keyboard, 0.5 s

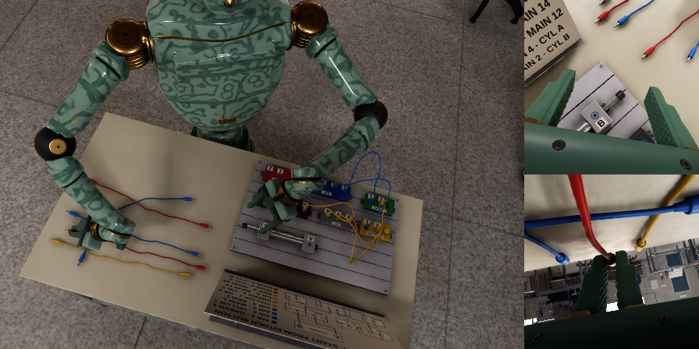R -475 1231 353, -80 59 12, -15 -1 -99, 10. L 80 1054 355, -53 82 -23, -39 0 92, 72. Base. Camera 2083, 8 90 42, 100 -9 0

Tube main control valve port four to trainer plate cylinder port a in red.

R> d49 r109 w26 k3 e4 l14 x10
